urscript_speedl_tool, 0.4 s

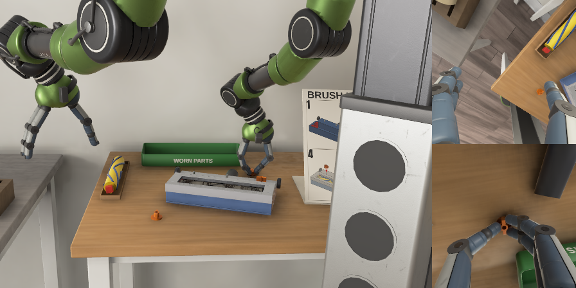R 120 455 1258, -8 100 0, -100 -8 -4, 7, tips 0 -13 144, 12 11 147, -12 11 147. L -326 304 957, 0 100 0, 79 0 62, 126, tips 0 75 145, 12 -74 147, -12 -74 147. Base. Camera 474, 1 29 96, 100 -3 0

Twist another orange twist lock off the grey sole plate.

speedl(in_tool([0.000, 0.000, 0.000, 0.00, 0.00, 0.00]), a=5) # right
rq_move(215) # right
set_thumb([0.000, -0.032, 0.012]) # right
set_index([0.000, 0.035, 0.008]) # right
set_middle([0.000, 0.035, 0.007]) # right
speedl(in_tool([0.000, 0.000, 0.000, 0.00, 0.00, 0.00]), a=5) # left
rq_move(0) # left
set_thumb([0.000, 0.000, 0.000]) # left
set_index([0.000, 0.000, 0.000]) # left
set_middle([0.000, 0.000, 0.000]) # left
set_base([0.000, 0.000, 0.000])
